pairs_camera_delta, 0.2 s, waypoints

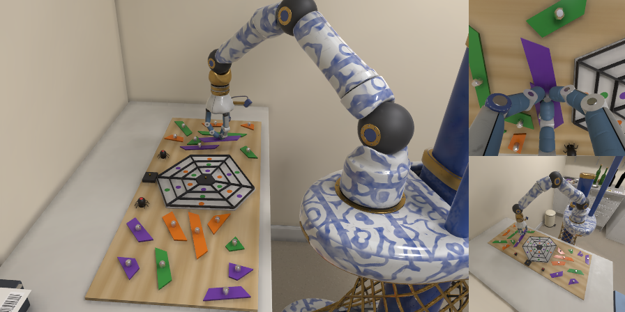R -47 -75 1296, -1 86 51, -52 43 -73, 7, tips 0 -12 147, 10 6 146, -10 6 146. Base. Camera 675, 2 -86 -51

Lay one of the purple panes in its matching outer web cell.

position x=-44 y=+22 z=-36 rotation rx=+0.3 ry=-13.0 rz=-7.8 grip=-7 thumb thumb_x=+0 thumb_y=+9 thumb_z=-4 index index_x=-11 index_y=-7 index_z=-7 middle middle_x=+11 middle_y=-6 middle_z=-7 | base forward=+0 left=+0 turn_left=+0.0
